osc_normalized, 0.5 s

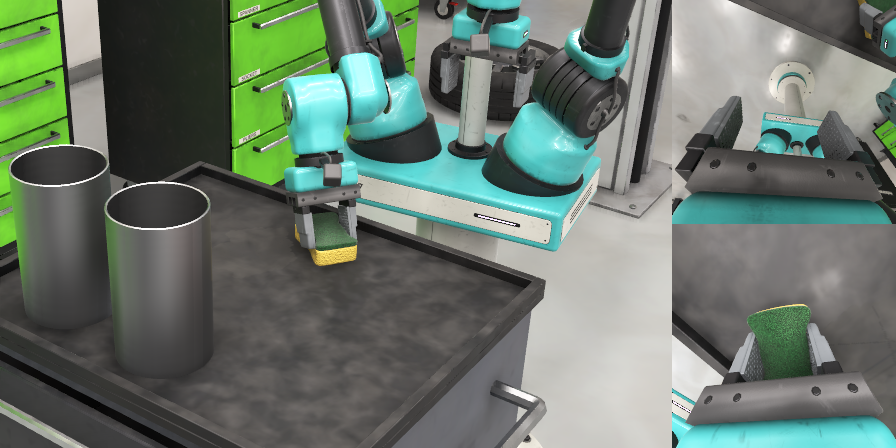R 641 19 956, 26 29 -92, 74 -67 0, 52. L 497 184 1167, 0 0 -100, 0 -100 0, 94. Camera 1879 620 1711, -80 -38 -47, -44 90 3

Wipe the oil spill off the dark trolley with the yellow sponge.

[-0.031, -0.027, 0.118, 0.000, 0.000, 0.000, -0.76, 0.000, 0.000, 0.000, 0.000, 0.000, 0.000, -1.00]
